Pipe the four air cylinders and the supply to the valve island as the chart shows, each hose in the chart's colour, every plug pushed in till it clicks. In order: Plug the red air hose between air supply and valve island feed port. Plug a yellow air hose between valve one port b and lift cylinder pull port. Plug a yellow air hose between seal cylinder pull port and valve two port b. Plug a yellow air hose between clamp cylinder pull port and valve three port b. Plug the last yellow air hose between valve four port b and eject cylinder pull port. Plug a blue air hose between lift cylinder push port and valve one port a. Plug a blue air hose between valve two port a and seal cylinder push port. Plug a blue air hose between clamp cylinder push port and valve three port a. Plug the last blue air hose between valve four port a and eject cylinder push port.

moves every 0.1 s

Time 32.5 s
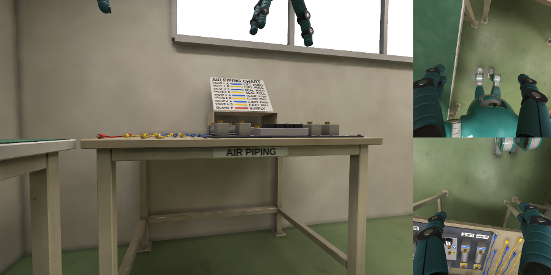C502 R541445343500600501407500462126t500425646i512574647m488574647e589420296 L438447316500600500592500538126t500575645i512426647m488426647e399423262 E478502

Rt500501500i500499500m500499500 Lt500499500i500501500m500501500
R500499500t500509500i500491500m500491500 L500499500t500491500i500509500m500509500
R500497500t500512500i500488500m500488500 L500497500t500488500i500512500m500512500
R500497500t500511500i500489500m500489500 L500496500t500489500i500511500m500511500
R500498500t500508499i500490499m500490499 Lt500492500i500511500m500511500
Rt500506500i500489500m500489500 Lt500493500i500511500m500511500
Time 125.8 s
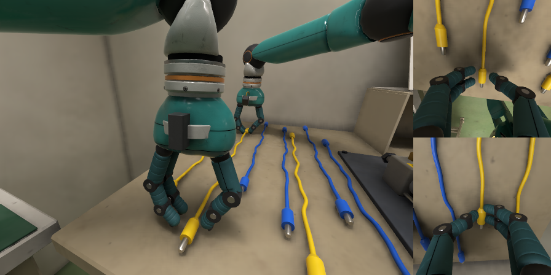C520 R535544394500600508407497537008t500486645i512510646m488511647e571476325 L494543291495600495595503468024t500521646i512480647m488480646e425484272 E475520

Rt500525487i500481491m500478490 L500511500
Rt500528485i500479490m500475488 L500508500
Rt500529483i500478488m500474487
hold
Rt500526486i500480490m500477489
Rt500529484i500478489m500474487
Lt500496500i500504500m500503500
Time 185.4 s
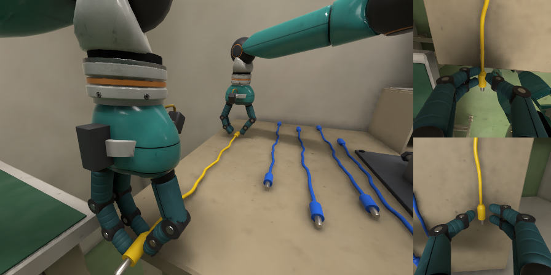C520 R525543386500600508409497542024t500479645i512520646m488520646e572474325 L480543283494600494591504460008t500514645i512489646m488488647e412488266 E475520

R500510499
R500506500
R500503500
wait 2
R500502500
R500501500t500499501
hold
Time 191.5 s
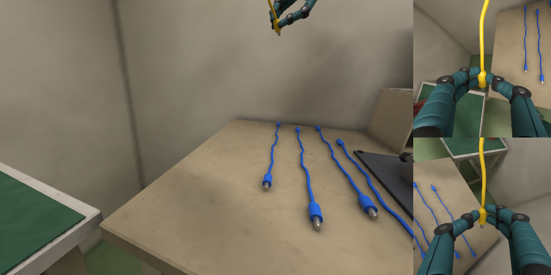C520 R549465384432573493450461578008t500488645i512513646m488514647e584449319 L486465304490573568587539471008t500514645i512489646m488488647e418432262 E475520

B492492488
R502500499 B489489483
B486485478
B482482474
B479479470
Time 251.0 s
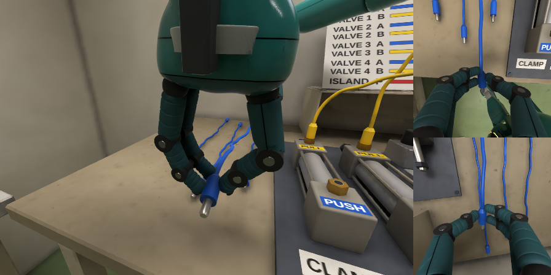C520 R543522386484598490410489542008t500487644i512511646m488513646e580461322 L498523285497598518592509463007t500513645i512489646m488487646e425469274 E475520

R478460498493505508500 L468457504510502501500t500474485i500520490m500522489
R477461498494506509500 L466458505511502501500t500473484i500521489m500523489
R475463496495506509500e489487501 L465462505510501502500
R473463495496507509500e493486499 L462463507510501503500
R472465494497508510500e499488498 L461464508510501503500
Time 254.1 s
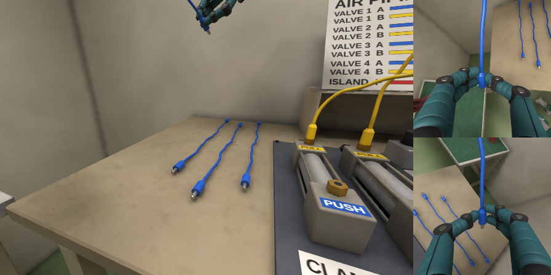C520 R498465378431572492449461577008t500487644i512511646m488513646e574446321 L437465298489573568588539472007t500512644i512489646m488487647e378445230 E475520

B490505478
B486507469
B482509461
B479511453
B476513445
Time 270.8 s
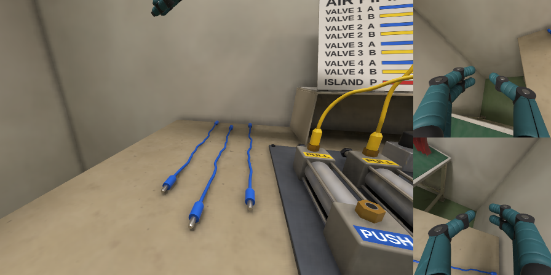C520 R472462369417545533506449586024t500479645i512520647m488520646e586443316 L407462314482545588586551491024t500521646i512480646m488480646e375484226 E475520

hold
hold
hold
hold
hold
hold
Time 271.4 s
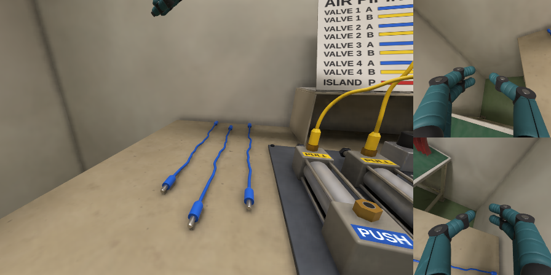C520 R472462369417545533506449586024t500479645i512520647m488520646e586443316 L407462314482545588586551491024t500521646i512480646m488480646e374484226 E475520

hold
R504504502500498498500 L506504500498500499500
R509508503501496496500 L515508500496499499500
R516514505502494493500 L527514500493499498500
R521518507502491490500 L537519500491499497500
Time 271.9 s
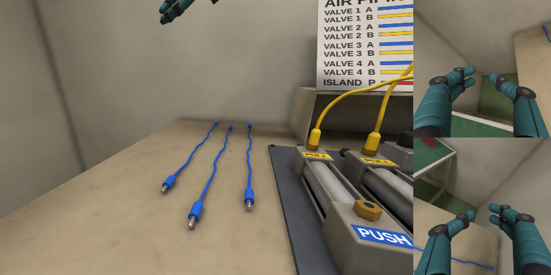C520 R477467370419551528496448585024t500479645i512520647m488520646e588445316 L416466314483552584587548488024t500521646i512480646m488480646e377483231 E475520

R525522508502489488500 L543523501489499497500e514484529
R527524509502488487500 L546525501487498497500e511471526
R527525509503488487500 L546525500487498496500e514467526
R526525508503488487500 L547526500487498495500e518470527
R527526508502488486500 L546526500487498496500e521472527
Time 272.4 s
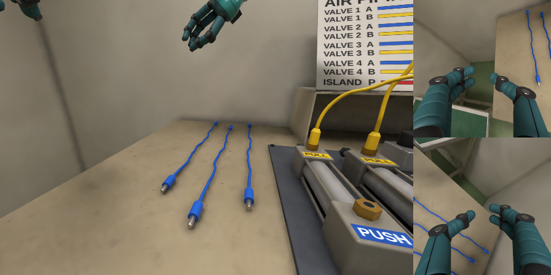C520 R490479374427567514468448579024t500479645i512520647m488520646e588450317 L438479314483568571590540482024t500521646i512480646m488480646e385471246 E475520

R527524509502488486500 L546525500487499496500e524471526
R526526509503488486500 L547526500487499496500e526473525
R526526508503488487500 L547526500487498496500e532487528
R526524508503488487500 L546525500487498495500e535499528
R526526508502488486500 L547527500487499495500e536498525
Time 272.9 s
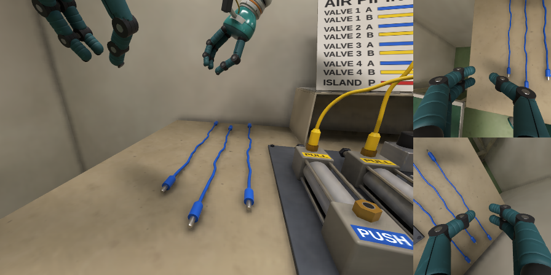C520 R506494378446584502437458565024t500479645i512520647m488520646e585452319 L465495313486586550593528477024t500521646i512480646m488480646e401461261 E475520

R526526508502488486500 L547527501488499496500e537499523
R526525508503488486500 L546526501488498496500e539506522
R526526508503488487500 L546526500487498496500
R526525508503488487500 L546526500488499496500
R526526508503488486500 L547526501488499496500
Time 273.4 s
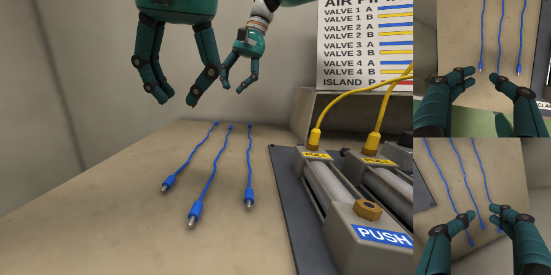C520 R521508382469595497415474546024t500479645i512520647m488520646e580455321 L490509313491595529595516475024t500521646i512480646m488480646e423464273 E475520

R526526507503488486500 L546527501488498496500
R525525507503488487500 L545527501488498496500
R525527507503489487500 L544528500488498496500
R522529507504490488500e496506502 L538529499489499497500
R517531507505492490500e498506501 L529531498489499498500
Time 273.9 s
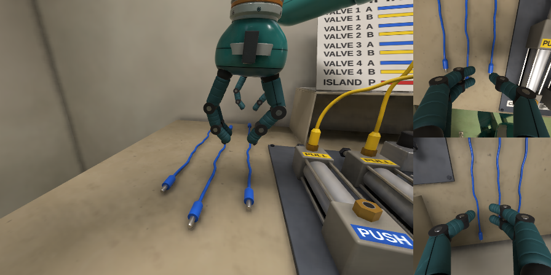C520 R534521386490600498404492528024t500479645i512520647m488520646e577459323 L511523312496600508597506476024t500521646i512480646m488480646e446473276 E475520

R511533507506495493500e501508500 L518533496490499499500
R506533506506498496500 L508534495492500500500
R503526504505500498500 L502526496495500501500
R501516503504500499500 L500516497497500501500
R500508501 L499508498
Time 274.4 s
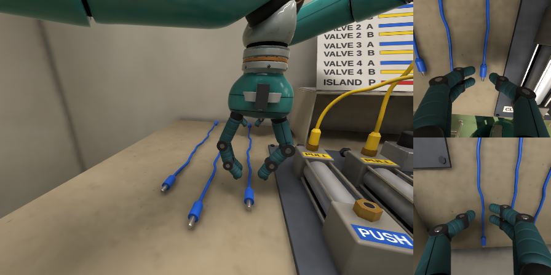C520 R537536389498600507403497523024t500479645i512520647m488520646e577464323 L516538310495600494597504476024t500521646i512480646m488480646e454481275 E475520

R499503501501500500500
R500500500
hold
hold
hold
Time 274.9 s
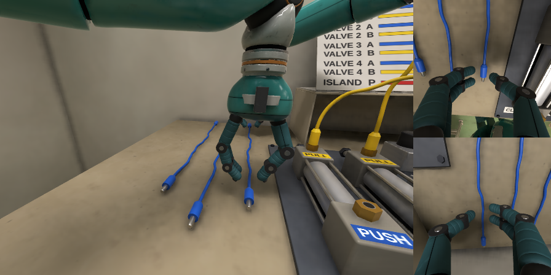C520 R537536389498600507403497523024t500479645i512520647m488520646e578464323 L516538310495600494597504476024t500521646i512480646m488480646e454482275 E475520

L501508499
L501516498
L501518498e500507499
L501516500e500505499
L500513500e501505499
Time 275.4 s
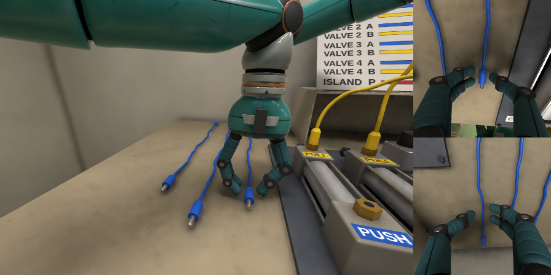C520 R537536389498600507403497523024t500479645i512520647m488520646e578464323 L517546309495600494597504476024t500521646i512480646m488480646e454484275 E475520

L500509500
L500505500
hold
hold
L499502500
L499501500
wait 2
Lt500496500i500505500m500505500
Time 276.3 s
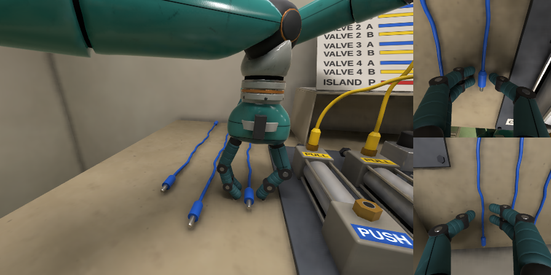C520 R537536389498600507403497523024t500479645i512520647m488520646e578464323 L517547309495600494597503476024t500521645i512480646m488480646e454486275 E475520

hold
hold
Lt500496500i500505500m500505500
Lt500496500i500505500m500505500
Lt500496500
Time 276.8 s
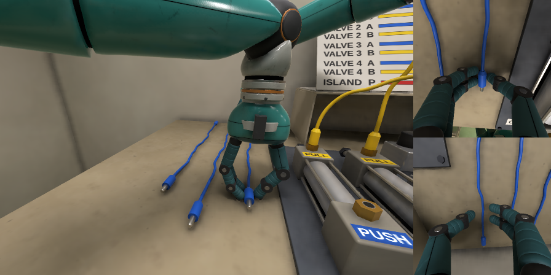C520 R537536389498600507403497523024t500479645i512520647m488520646e578464323 L517547309495600494597503476013t500516645i512486646m488486647e454486275 E475520

Lt500501500i500505500m500499500
Li500502500m500499500
Lt500489496i500508497m500510496
L500501500t500477490i500515493m500519493
Lt500470484i500521489m500524489
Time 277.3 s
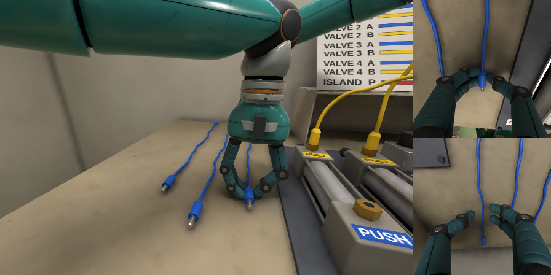C520 R537536389498600507403497523024t500479645i512520647m488520646e578464323 L517547309495600494597503476009t500514645i512489646m488488646e454486275 E475520

Li500522489m500523489
Lm500524488
Lt500475486i500520490m500522489
Lt500480490i500516493m500518492
hold
Lm500517492
L500497498t500480490
L499493495
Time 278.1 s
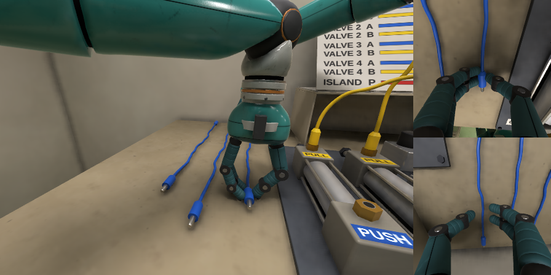C520 R537536389498600507403497523024t500479645i512520647m488520646e578464323 L517547309495600494597504476008t500513645i512489646m488488647e454486275 E475520

L497491488
L495495477
L492498468
L491500465499500500500
L491500465t500479489i500517492m500519492
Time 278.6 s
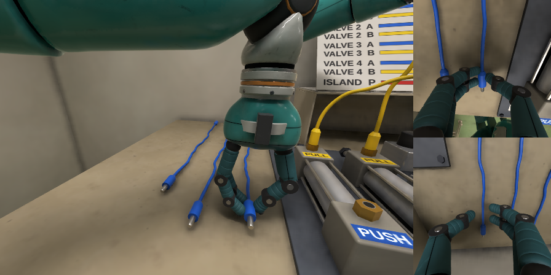C520 R537536389498600507403497523024t500479645i512520647m488520646e578464323 L513544296495600495597503476008t500513645i512489646m488488647e445488274 E475520

L491500464t500480490i500516493m500518492
L492500467t500479489i500517492e485504497
L493501473t500480490i500516493e488502498
L496500482
L498500491
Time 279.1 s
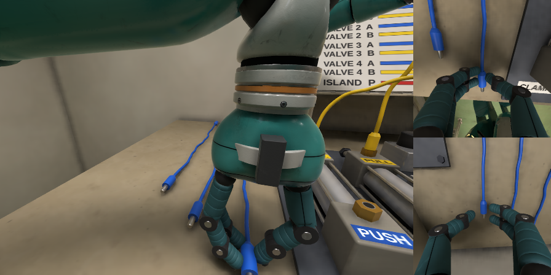C520 R537536389498600507403497523024t500479645i512520647m488520646e578464323 L510544281495600494597503476008t500513645i512489646m488488647e438490273 E475520

hold
hold
hold
hold
R497508499500501500500
R495516497500503500500
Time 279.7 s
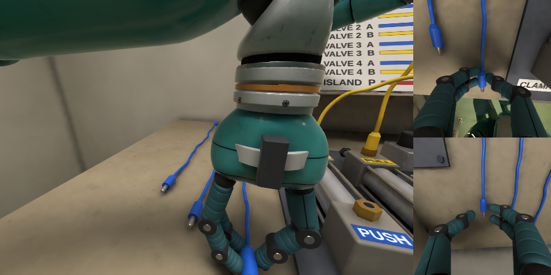C520 R537537389498600507403497524024t500479645i512520647m488520646e577464323 L509544280495600494597503476008t500513645i512489646m488488647e438490273 E475520

R496518497
R497515498
R499512499
R500510500
hold
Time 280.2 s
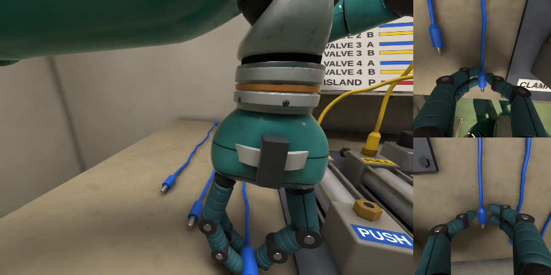C520 R536545388499600507403497526024t500479645i512520647m488520646e576468324 L509544280495600494597503476008t500513645i512489646m488488647e438490273 E475520

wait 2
R500501500
Rt500504500i500494499m500496500
hold
Rt500505500i500494500m500496500
Rt500504500i500495500m500496500
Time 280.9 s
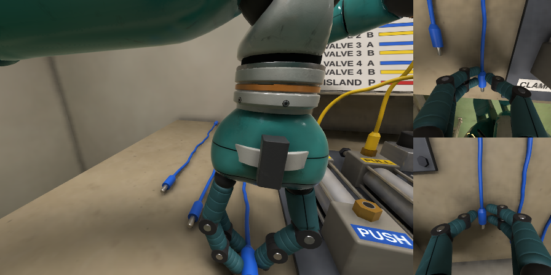C520 R536545388499600507403497526015t500483645i512514647m488516646e576468324 L509544280495600494597503476008t500513645i512489646m488488647e438490273 E475520

Rt500504500i500496500m500496500
Rt500504500i500495500m500496500
Rt500499500i500498500m500501500
Rt500510496i500492497m500492497
Rt500521489i500484492m500484493
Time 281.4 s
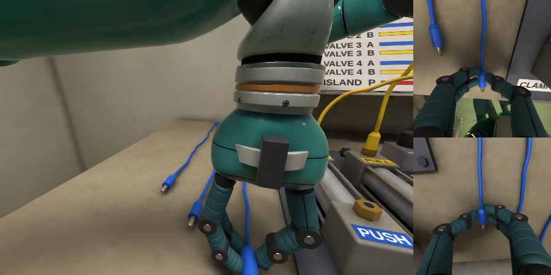C520 R536545388499600507403497526010t500486645i512511647m488514646e576468324 L509544280495600494597503476008t500513645i512489646m488488647e438490273 E475520

Rt500529483i500478488m500477489
Rt500528484i500478489
Rt500522488i500482491m500482492
Rt500519491i500485493m500485494
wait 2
R500497500499500501500 L500499500502501499500
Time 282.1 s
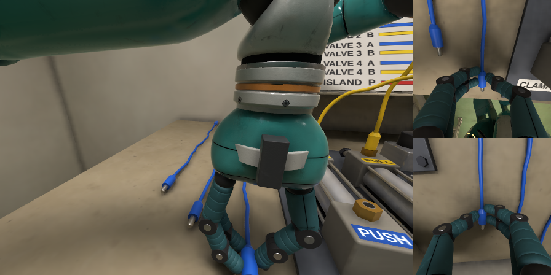C520 R536545388499600507403497526008t500487644i512511646m488513646e576468324 L509544280495600494597503476008t500513645i512489646m488488647e438490273 E475520

R500493500497501501500 L500497500504501499500
R500484499495502503500 L496490501506501500500
R500476498493503505500 L491482502508502501500
R503468496493505508500e506487498 L483472503510503502500
R503463494494507510500 L477465503511505504500
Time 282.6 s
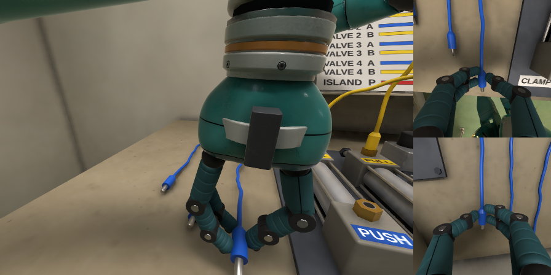C520 R536537387493600499405493530008t500487644i512511646m488513646e577465323 L507538281495600505596506474008t500513645i512489646m488488647e434485274 E475520

R503459493495509511500 L473459504512507505500e480459502
R503459492494510512500 L471457504512507506500t500478488i500518491m500520491e479449500
R503458493494511513500 L469456505512507506500t500475486i500520490m500522490e477444495
R502458494495511512500 L470456507512507505500t500473484i500522488m500524488e476447490
R501460496496510511500 L471458512511506504500t500475486i500520490m500522489e474458486
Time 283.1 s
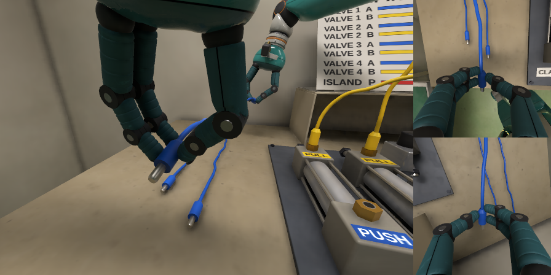C520 R537515383470595493415477548008t500487644i512511646m488513646e587458319 L491516284488595529591522465008t500513644i512489646m488488647e421459272 E475520

R499461499496510511500 L471460517510506503500t500480491i500516493m500518493
R497461503496511510500 L471461523509506501500t500481491
R495464504496511508500 L472463527509506500500
R494463505497511508500 L472462529509506500500t500480490m500518492
R494463505497511508500 L473463529509506499500
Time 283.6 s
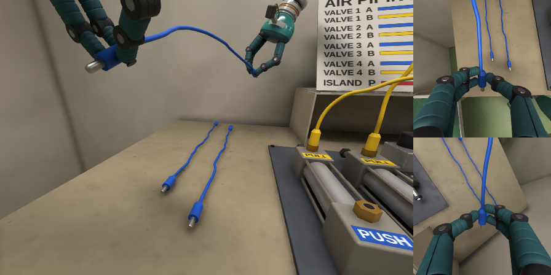C520 R535493384451587496434466566008t500487644i512511646m488513646e589453317 L474493297491587548586531459008t500513645i512489646m488488647e405448261 E475520

R494463506496511509500 L473463530509506499500
R494464506497511509500 L473463530509506499500
R494464505497511508500e498487499 L472463529509506499500
R494463505497511508500 L472463529510506499500
R494466505497510508500 L474466527509506499500
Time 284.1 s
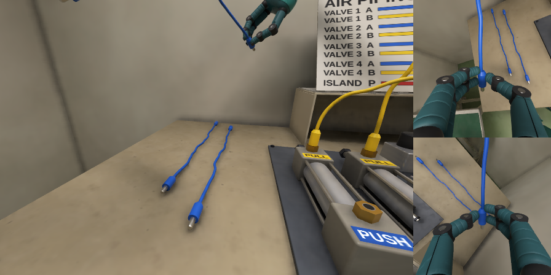C520 R531472387437578502455461580008t500487644i512511646m488513646e588448316 L460473314499578562582536455008t500513645i512489646m488488647e393446250 E475520

R495471505497509507500 L477470525508505499500
R496477503498507505500 L483477519506503499500
R497485502499504503500 L489485512504502500500
R499493501 L495493505
hold
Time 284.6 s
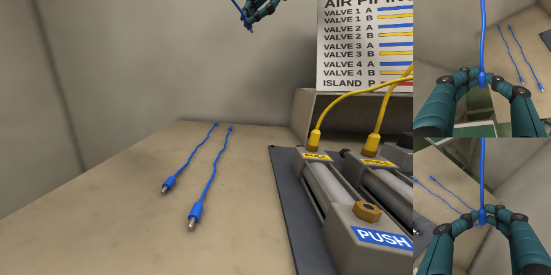C520 R529462388432573507467461586008t500487644i512511646m488513646e586445316 L452462323504573569579540454008t500513645i512489646m488488647e389446246 E475520

hold
hold
B498499498
B493498491
B486495481
B479493471
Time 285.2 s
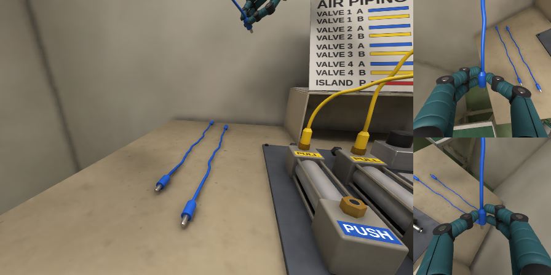C520 R529462388432573506466461586008t500487644i512511646m488513646e587445316 L452462323504573569579539454008t500513645i512489646m488488647e390445246 E475520

B472491462
L502499499 B465489453
B459487445
B454486439
B449485432
